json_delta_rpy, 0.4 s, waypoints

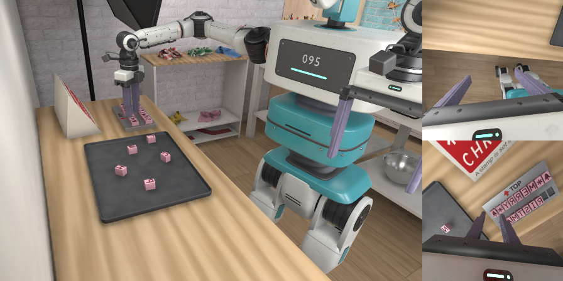R 334 -588 76, 0 -1 -100, -85 -53 0, 42. L 290 241 255, 0 0 -100, 4 -100 0, 128. Base. Camera 810 375 530, -60 -64 -48, -75 66 6

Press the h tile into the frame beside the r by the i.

{"right": {"position": {"x": 72.7, "y": 105.7, "z": 0.1}, "rotation": {"roll": 0.3, "pitch": 0.2, "yaw": 35.3}}, "left": {"position": {"x": -0.1, "y": 0.0, "z": 0.0}, "rotation": {"roll": -0.1, "pitch": 0.0, "yaw": 0.0}}, "base": {"forward": -0.1, "left": 0.0, "turn_left": 0.0}}
